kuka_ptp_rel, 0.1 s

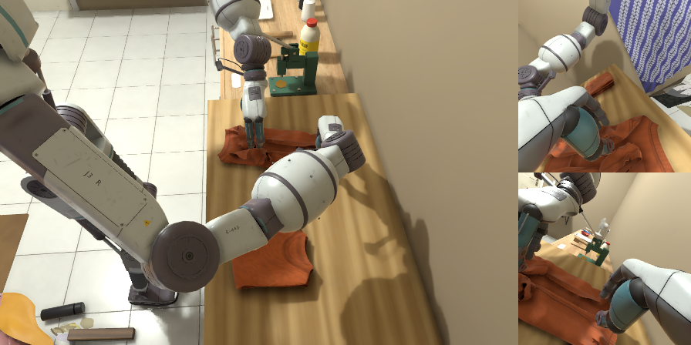R joints 53 32 -63 80 99 -48 -55, 673 0 70, 0 29 -96, 21 94 28, 28, tips 21 34 153, 30 82 155, 6 82 154. L joints 82 49 -113 112 98 -20 -40, 471 45 71, 0 -16 -99, -8 98 -16, 28, tips 21 -34 153, 30 -82 155, 6 -83 155. Torso joints 568. Base. Camera 437 -731 922, 4 60 -80, 100 -7 0

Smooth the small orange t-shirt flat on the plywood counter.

R: PTP_REL {A1 0.69, A2 0.70, A3 -0.03, A4 0.74, A5 -0.27, A6 -0.66, A7 0.96}
R: GRIP(28.1)
L: PTP_REL {A1 2.15, A2 0.41, A3 -1.17, A4 1.20, A5 -0.13, A6 -0.34, A7 1.37}
L: GRIP(28.4)
